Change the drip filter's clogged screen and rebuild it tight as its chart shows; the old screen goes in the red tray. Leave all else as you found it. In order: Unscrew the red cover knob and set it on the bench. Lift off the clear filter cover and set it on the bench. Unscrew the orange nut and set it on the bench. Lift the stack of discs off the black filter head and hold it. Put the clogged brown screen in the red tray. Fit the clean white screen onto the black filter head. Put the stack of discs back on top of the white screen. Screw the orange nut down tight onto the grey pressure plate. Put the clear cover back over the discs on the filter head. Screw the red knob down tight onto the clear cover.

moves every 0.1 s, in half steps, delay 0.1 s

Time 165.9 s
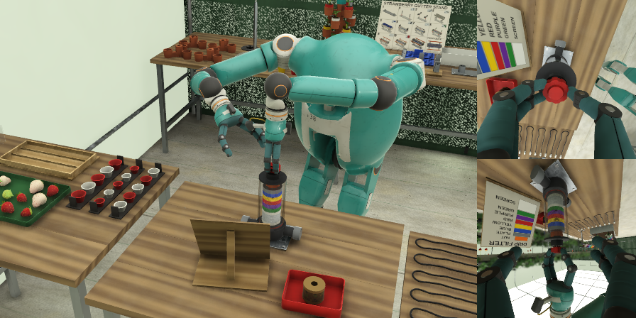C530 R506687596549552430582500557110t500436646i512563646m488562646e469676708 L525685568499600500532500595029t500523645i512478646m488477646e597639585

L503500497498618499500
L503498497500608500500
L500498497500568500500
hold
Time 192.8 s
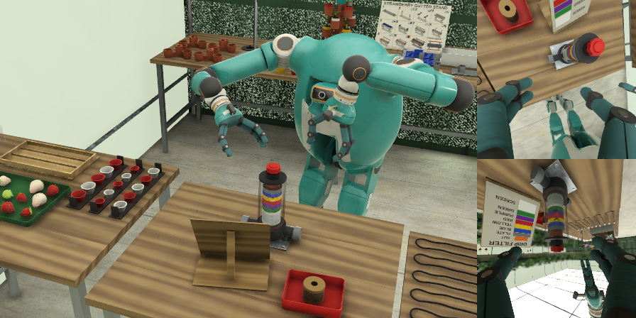C530 R507687595549552430582500557110t500436646i512563646m488562646e469676708 L559670566474597502425479563074t500546645i512455647m488455647e646635575

hold
hold
hold
hold
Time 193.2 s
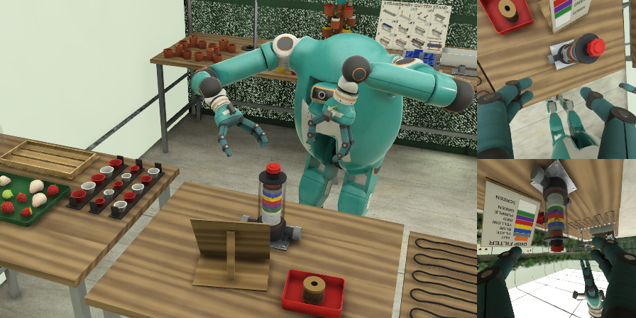C530 R506687595549552430582500557110t500436646i512563646m488562646e469676708 L559670566474597502425479563074t500546645i512455647m488455647e646636575

hold
hold
hold
hold
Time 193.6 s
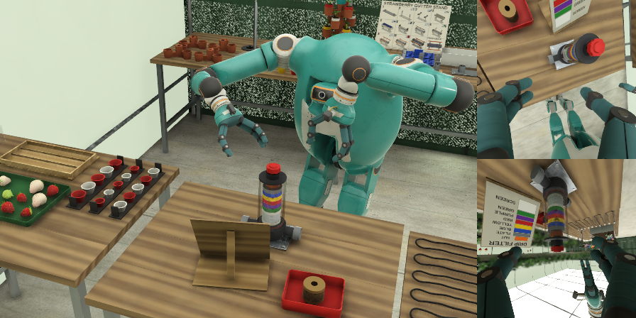C530 R506687595549552430582500557110t500436646i512563646m488562646e469676708 L559670566474597502425479563074t500546645i512455647m488455647e646636575

done
